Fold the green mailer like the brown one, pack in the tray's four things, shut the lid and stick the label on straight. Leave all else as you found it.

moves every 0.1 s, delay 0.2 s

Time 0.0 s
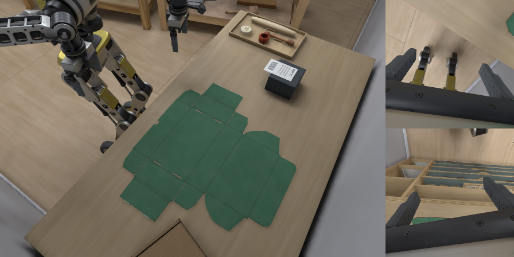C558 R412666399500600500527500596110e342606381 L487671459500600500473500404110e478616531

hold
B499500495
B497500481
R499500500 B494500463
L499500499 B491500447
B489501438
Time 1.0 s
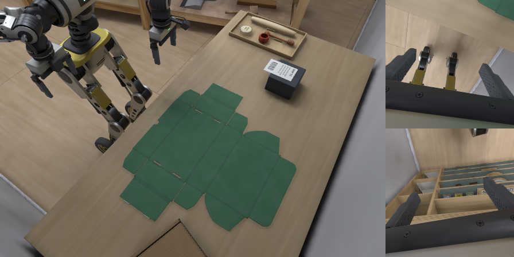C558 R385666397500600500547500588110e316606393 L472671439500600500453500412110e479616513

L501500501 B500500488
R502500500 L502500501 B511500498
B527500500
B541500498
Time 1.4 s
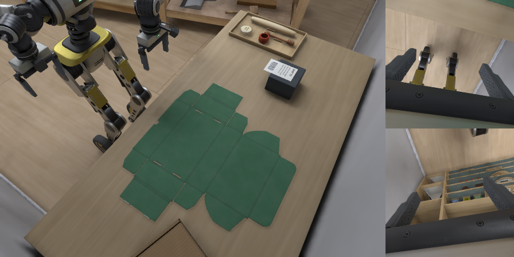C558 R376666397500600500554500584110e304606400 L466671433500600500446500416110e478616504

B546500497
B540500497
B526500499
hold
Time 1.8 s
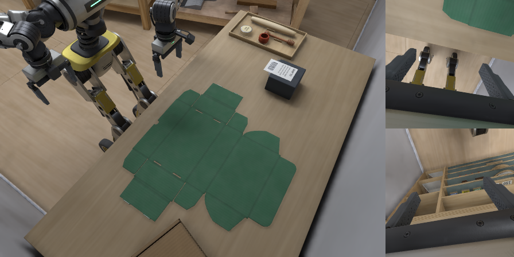C558 R389666389500600500554500584110e317606392 L478671425500600500446500416110e491616496

hold
hold
hold
hold
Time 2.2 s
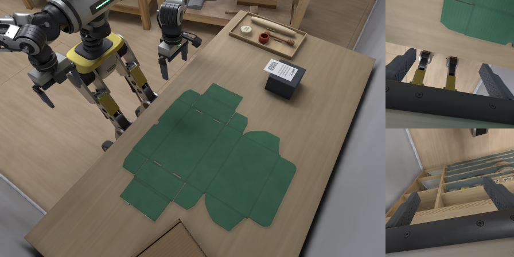C558 R394666386500600500554500584110e322606389 L483671421500600500446500416110e496616492

hold
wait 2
R502500498500500499500
R505500496499500498500
R508500492497501496500
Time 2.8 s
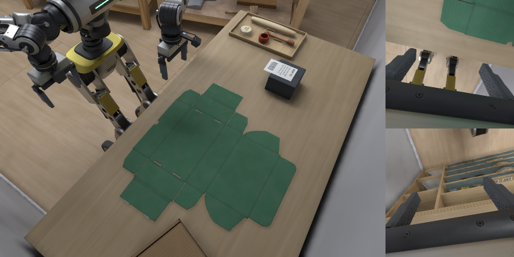C558 R394666386500600500554500584110e322606389 L483671421500600500446500416110e496616492

R512500488496501494500
R516499485495501492500e500508494
R520498481495501490500e501511492
R523497477494502488500e501512492
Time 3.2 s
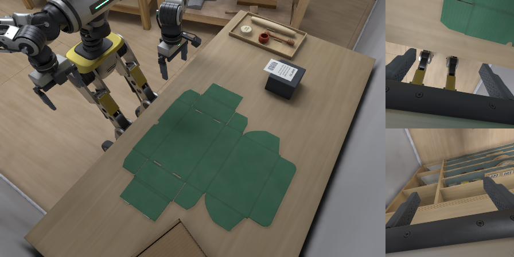C558 R396666383504600497555500583110e322607388 L483671421500600500446500416110e496616492

R527495474492502487500e502512491
R530493472491502485500e503513490
R533491469491501483500e504515489
R535488466490501482500e504517488
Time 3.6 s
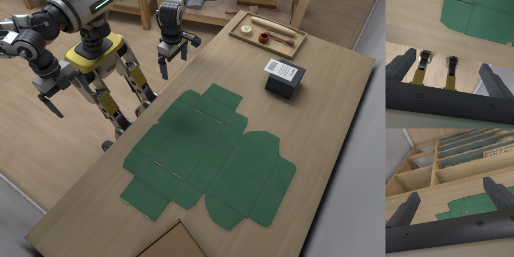C558 R407665373522597487557498582110e323612384 L483671421500600500446500416110e496616492

R537485465489502481500e507518487
R539481465488502479500e506518488
R540477464487501478500e508520487
R540474464487500478500e510521486
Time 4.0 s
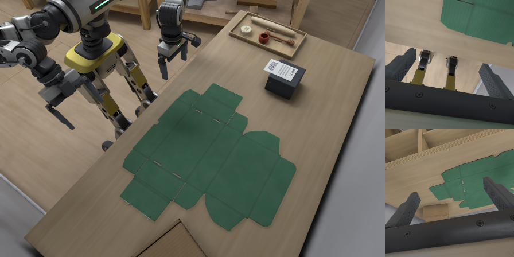C558 R422660359545585474558495581110e325619379 L483671421500600500446500416110e496616492

R539472466487499477500e512521487
R539469468486498477500
R539466472484497477500
R538465477484496477500
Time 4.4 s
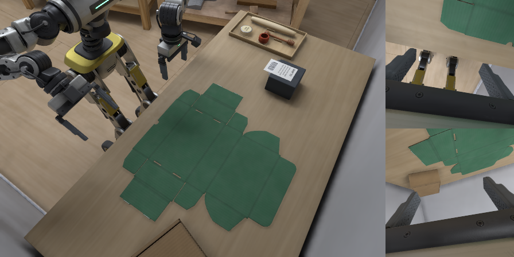C558 R439650344569561461555491583110e330628373 L483671421500600500446500416110e496616492

R537466483484494478500
R537466489483493479500e523524487
R537468496481492480500e525522489
R536471504481490482500e527520490
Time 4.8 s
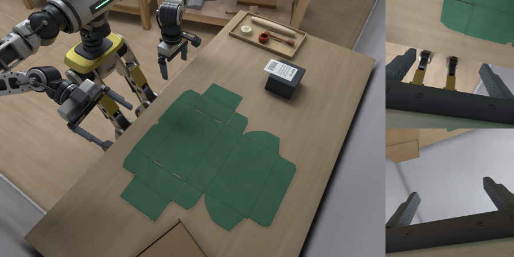C558 R455635334586526456547493588110e338638367 L483671421500600500446500416110e496616492

R536476512481488484500e530520491
R537480520480486486500e533520492
R538487529478485489500e534520494
R537493537477484492500
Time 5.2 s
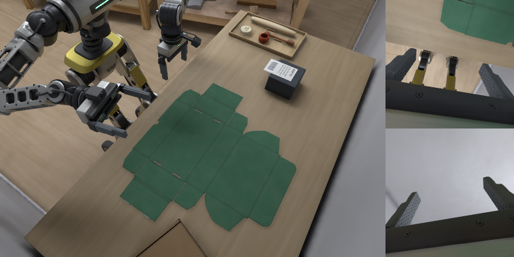C558 R470623336594490467534506594110e350647363 L483671421500600500446500416110e496616492

R537499543476484494500
R536505546475484496500e537516500
R535511549473483499500e538512501
R533517548471484501500e537510503
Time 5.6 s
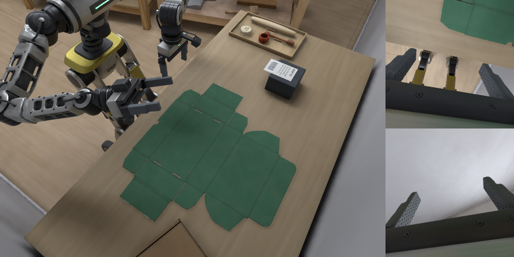C558 R485620348596473492516530594110e365655361 L483671421500600500446500416110e496616492

R531522546468486502500e537506504
R529525541466488503500e535502505
R528528535464490504500e535498505
R526531527463491505500e534496506
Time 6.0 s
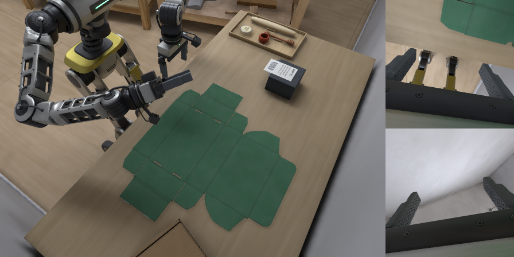C558 R501626371593477530494570571110e381659362 L483671421500600500446500416110e496616492

R524531519463492506500e533496508
R522531511463494507500e531492508
R520532504463495507500e529490508
R517531498464495508500e527490509
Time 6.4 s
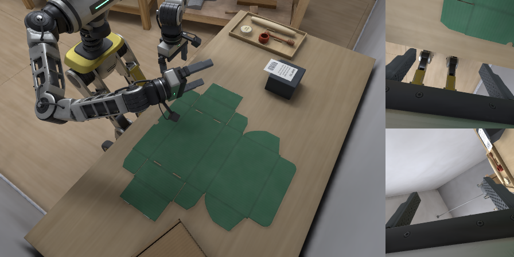C558 R512639383587505548482595523110e396658365 L483671421500600500446500416110e496616492

R514529493465495510500e527488510
R511526489467496511500e525487510
R508524485469497512500e523488511
R505521483472497513500e522488512
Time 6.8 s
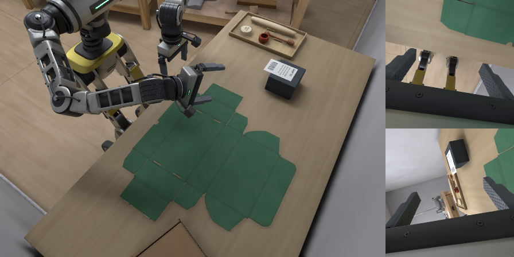C558 R519651384582536545472593476110e408654369 L483671421500600500446500416110e496616492

R502517481474498513500e520487511
R499514481476499513500e518489511
R497510481478499513500e515489511
R496506482480499513500e516488512
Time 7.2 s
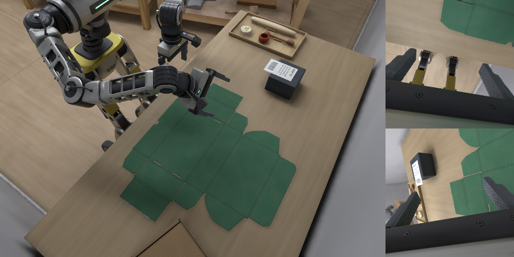C558 R522661377569568524459564435110e417649374 L483671421500600500446500416110e496616492

R494504483482500512500e513490510
R493502484484501511500e512491509
R492500485486501511500e511490509
R493499488488501510500e510491509
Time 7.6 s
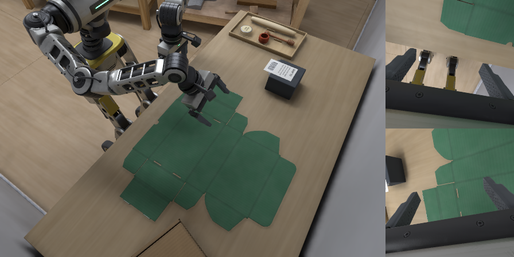C558 R520664369555584501451533419110e424644379 L483671421500600500446500416110e496616492

R493498490490501508500e508494507
R494498492492501507500e505495506
R495497493494501506500e504495506
R496498495495501504500
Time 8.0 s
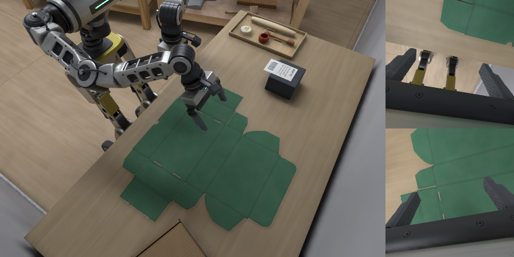C558 R517664363542589485447511416110e427641382 L483671421500600500445500416110e496616492

R497498497497500503500
hold
hold
hold
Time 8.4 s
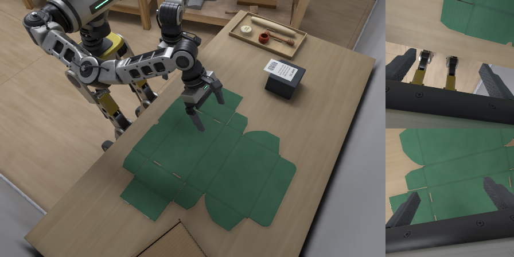C558 R515663361536591478446501416110e429639384 L483671421500600500446500416110e496616492

R500500500
R500500500499500500486 L500500500500500500460
R500504500 L496501502499496500460
R500510500 L491501504497490500460
R500517500 L485502506495483499460
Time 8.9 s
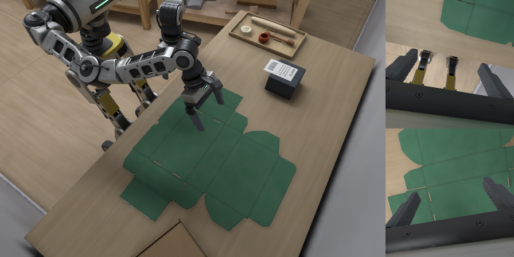C558 R515663361535591477446500416096e429639384 L483671421500600500446500416090e496616492

R500522500 L480502508494478498460
R499528500 L477503510494474499470
R500532501 L476503510493473499500
R500534501 L476503510493473499500
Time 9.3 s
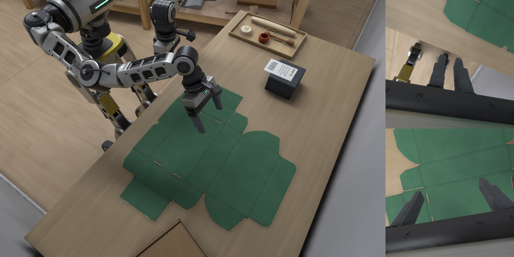C558 R515670361535591477446499416096e428643383 L477672424502600494466495406009e497614496

R500534501 L476503511493473499500
R500532500 L477503511493473499500
R500530500 L477503510493473499500e491484498
R500526500500501500500 L477503510493473499500
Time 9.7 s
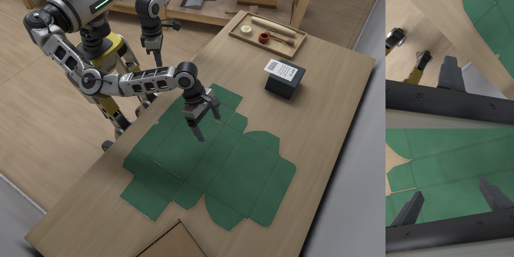C558 R515682361535591477446500416096e426651382 L469673427507599487499487401000e497610499

R499523500 L477503511493473499500
R500517500 L477502512493473499500
R500513500 L477503512493472499500
R500510500 L477503511493473499500
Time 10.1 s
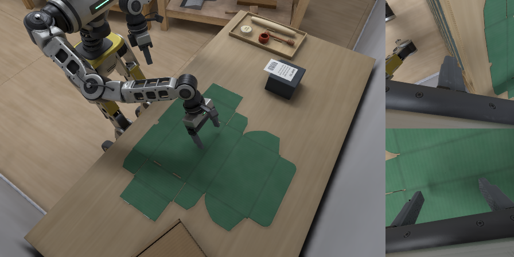C558 R515695362535591477445500416096e425656383 L457674432517596480541475412000e493603497

R500510500 L478502511493474499500
R500509500 L482502509494478499500
R500509500 L487502507496484499500
R500510500 L494501503498491500500
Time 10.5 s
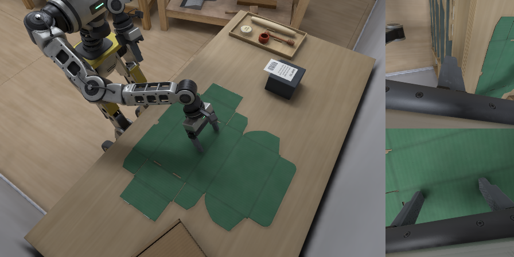C558 R515700361535591477445500416096e424658383 L448675437528594479570465437000e485598491

hold
hold
hold
hold
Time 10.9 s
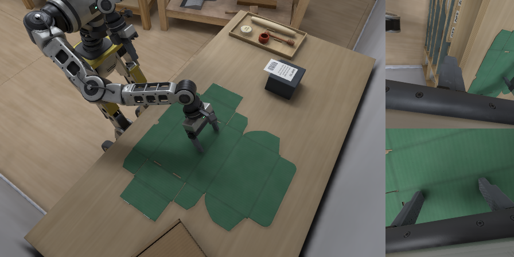C558 R515700361536590476445500416095e424658383 L444676439532593480578462450000e481596488

hold
L502501499
hold
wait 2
R492510510502500504500 L501503499
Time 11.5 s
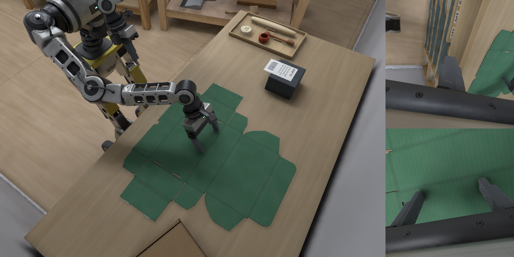C558 R515700361536590476445500416095e424659383 L444676439532593480578462450000e481596488

R485511521504500507500 L501507499
R477512531506500510500e493512499 L500509500
R472512537507500511500e493515500 L500510501
R470513539508499512500 L500511501
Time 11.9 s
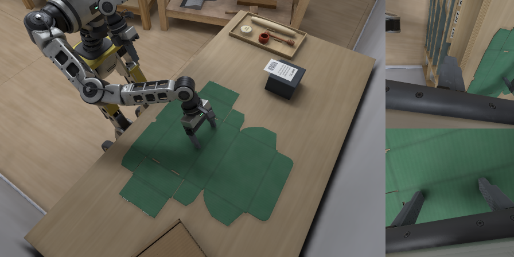C558 R512700367532592479445500416095e423659382 L444678439531593480578463450000e481596487

R470513539508499513500 L500512501
R470513540508500513500 L501512500
R470513540508500513500 L501512500
R470513540508499513500 L500511500e497502495
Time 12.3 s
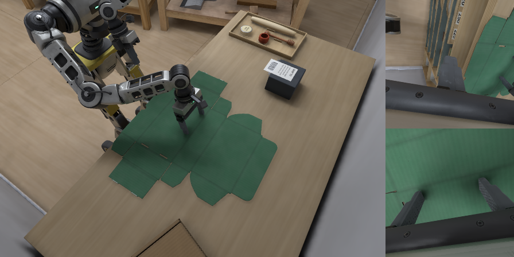C558 R500700382519597487446500416095e420664382 L444682440532593480578463450000e481598485

R471513538508499512500e497506500 L500511500
R479513527506499510500e498500498 L501509500
R489512513504500507500e500499499 L501507500
R494512505e500501500
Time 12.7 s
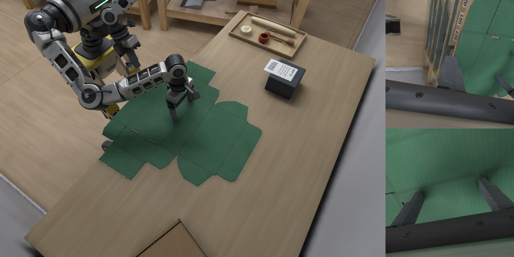C558 R490701395507600496446500416095e419666382 L444687440532593480578462450000e480600483

L500501500
R496512503
hold
hold
hold
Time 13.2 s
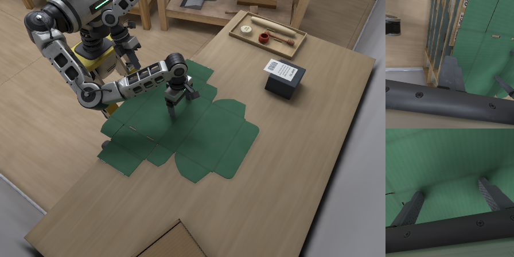C558 R488701398502600499446500416095e420664381 L444688440531593480578463450000e480601482

hold
L500500500
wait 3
R493512503501502502500
R491512503501504502500e494503496
R495512501501502502500e496499496
R500512499e500498499
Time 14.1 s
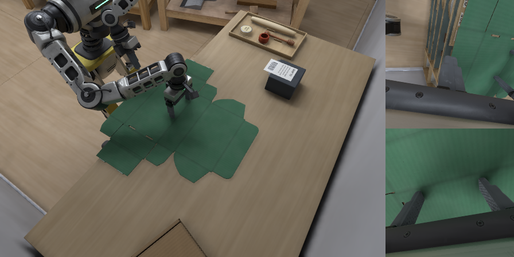C558 R487701399502600499444500417096e419664381 L444688440531593480578463450000e480600482

R501512498
L501501499
hold
hold
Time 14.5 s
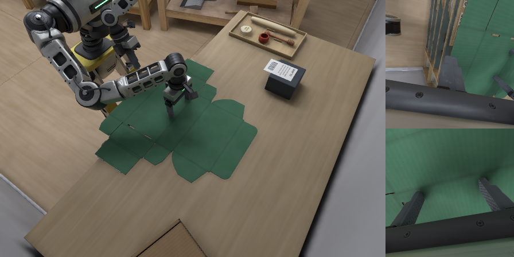C558 R487701399501600500443500418096e419662380 L444688440532593480578462450000e480600482

L502511499499500498500
L502522499497500496500
L503529498496500494500
L504531497496500494500
L506530496497501495500e494522482
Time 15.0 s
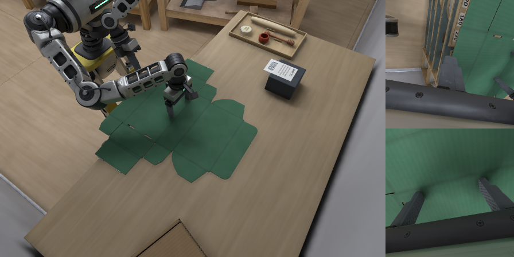C558 R487701399500600500443500418096e419662380 L444693440534591478577459451000e479602479

L508526495498501496500e503527488
L511516493e511524497
L513504491e515517505
L512488493e513502511
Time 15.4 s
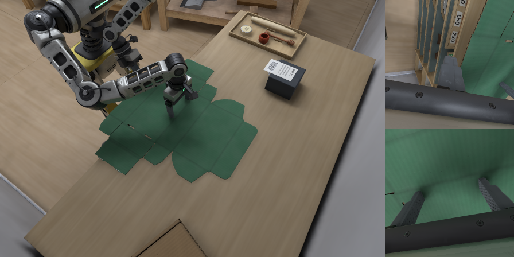C558 R487701399500600500443500418096e419662380 L445704439541587474573451452000e476611471

L509476494
L511470492500500502500
L516469489501499503500
L522472485503499505500
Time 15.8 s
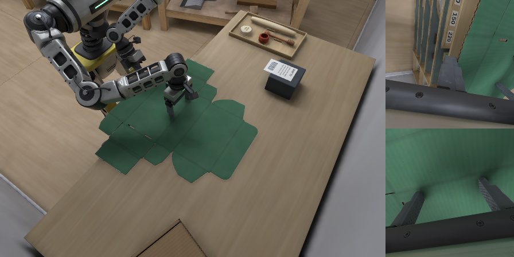C558 R487701399501600500443500418095e419662380 L449703437542587473573451452000e482613475

L527477481504499505500
L531486479503500505500
L532494478502500505500
L531505479502500504500
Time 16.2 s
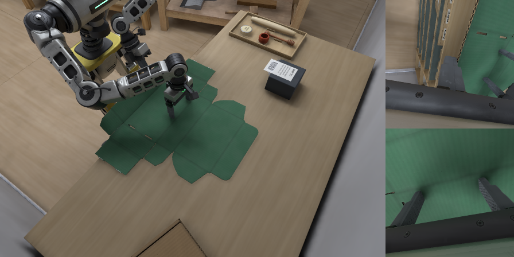C558 R488701398501600499443500418095e419662380 L455691433536590477576457451000e488608485

L529513481503499503500
L522517485
L516518490501500501500
L508513495
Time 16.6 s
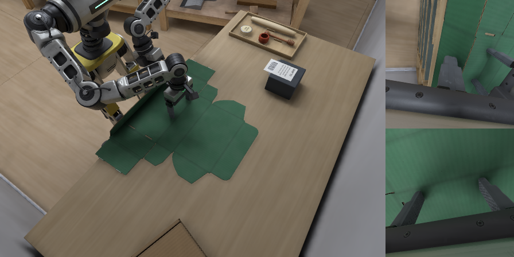C558 R488701398501600499443500418095e419662380 L467689425530593480578464449000e492611489

L503507499
L497500503502500502500
L490493507503500505500
L480488513506500508500
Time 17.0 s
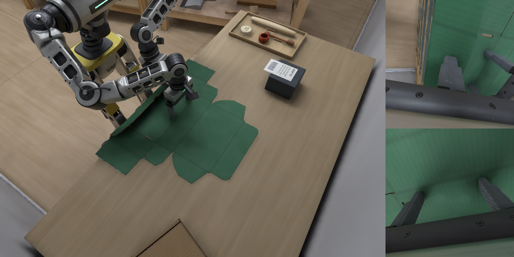C558 R488701398501600499443500418095e419662380 L472693422529594481579465449000e493614488

L473486518507500511500
L469491522507500511500e501495505
L470497526506500510500e503497507
L476503533504500512500e511503518
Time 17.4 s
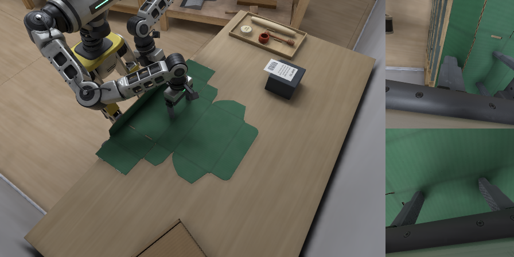C558 R488701398501600499443500418095e419662380 L464689427519597487582477447000e493613490

L486507539501500514500
L493507534500501511500
L495505523501501508500
L497502511
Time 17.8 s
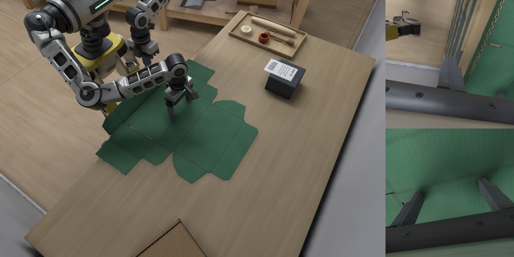C558 R488701398501600499443500418095e420662380 L454689441503600492584494446000e498614498

hold
hold
L501501499
hold
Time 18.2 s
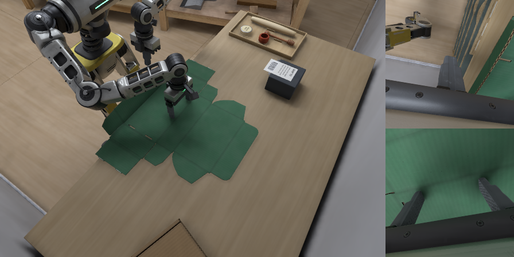C558 R488701398501600499443500418095e419662380 L453690447495600493584500446000e501616504

hold
L501501499
hold
L501501499
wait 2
L505501509499500501540
L509502519498500502540
L514502525497500502540
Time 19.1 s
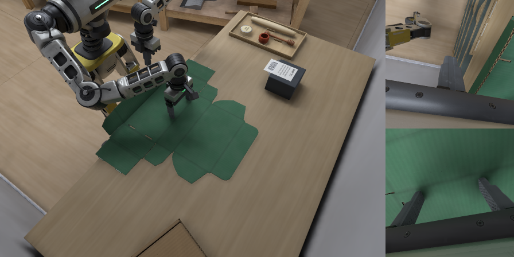C558 R488701398501600499443500418095e419662380 L453690447496600493584500446000e501616504

L519501523497500502537
L527501509
L532501492e503504515
L531501479e501502499
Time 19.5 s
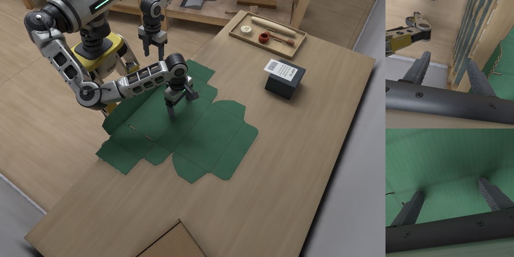C558 R488701398501600499443500418095e419662380 L460691457493599488584500446064e504618518

L527501472500500500500e500503489
L519501467e499504479
L509500463e497503472
L495501463e494502466
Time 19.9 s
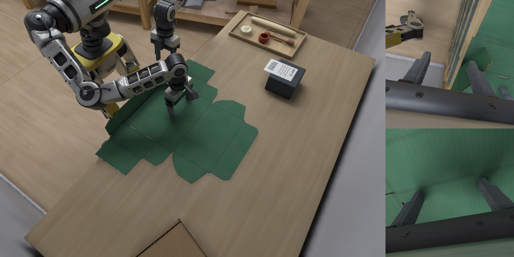C558 R488701398501600499443500418095e419662380 L472691449492599488584500446064e505619520

L486501467e491500465
L480500476
L481500484
L488500492
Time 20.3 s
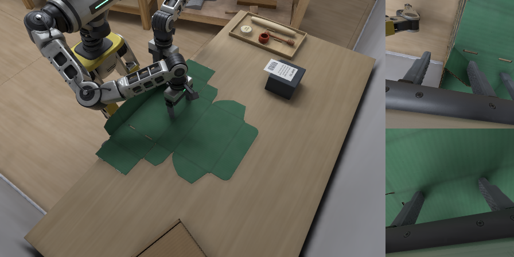C558 R488701398501600499443500418095e419662380 L469691434493599489584500446064e503620506

L496501497
hold
hold
hold
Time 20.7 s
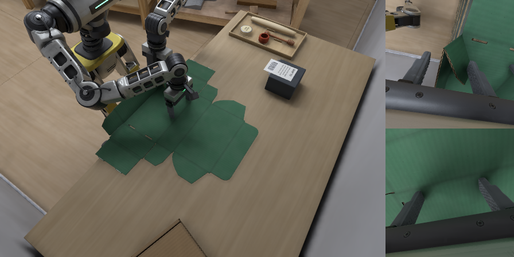C558 R488701398501600499443500418095e419662380 L465691431493599488584500446064e501620500

L500501497500500501460
L500501494500500501460
L499501493500500500463
L500501493
hold
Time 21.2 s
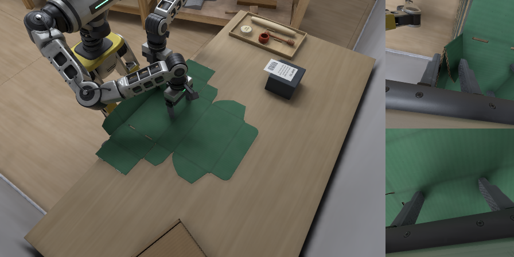C558 R488701398501600499443500418095e419662380 L464691431492599488584500446025e501620500

R498512501500499501500
hold
L498501498501501502496
hold
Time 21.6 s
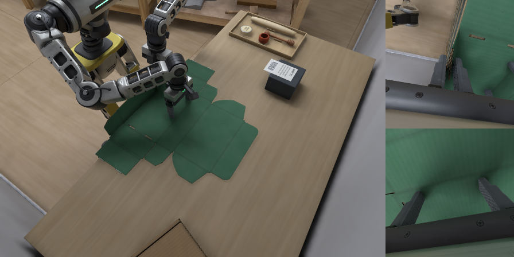C558 R488701398501600499443500418095e419662380 L465691429494599488584499446013e500620499

hold
hold
L502497496500500501527
L506493493
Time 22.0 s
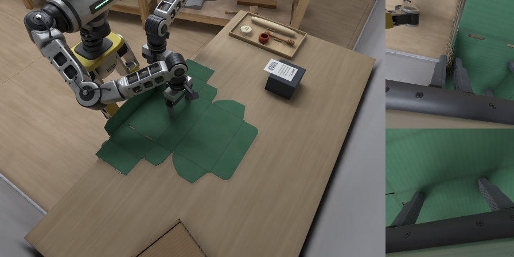C558 R488701398501600499443500418095e419662380 L465691429493599488584499446013e500620498

L507483493
L508477496500502501500
L515474500501508500500
L523477505502515498500
